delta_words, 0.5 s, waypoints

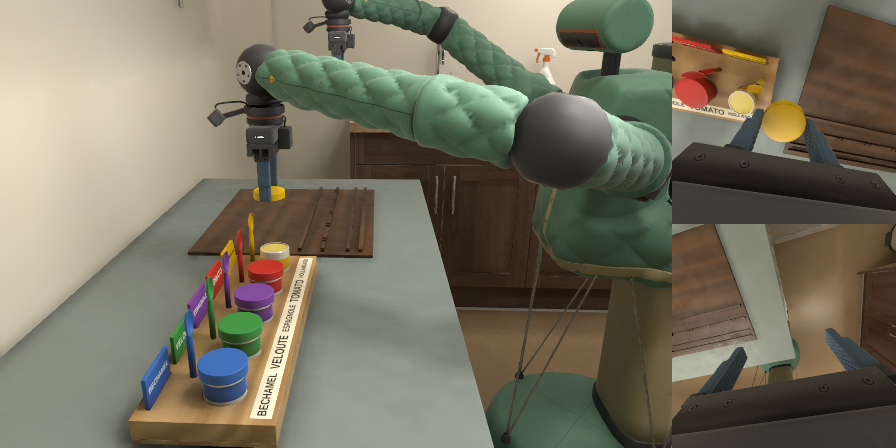R 6 135 1603, 0 100 0, 7 0 100, 110. L -125 278 972, 0 100 0, 7 0 100, 56. Base. Camera 429, 0 34 94, 100 1 0

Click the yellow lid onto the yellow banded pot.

R right 0 L right 14 down 1 near 77 tipaway 0 close 10 B500500500
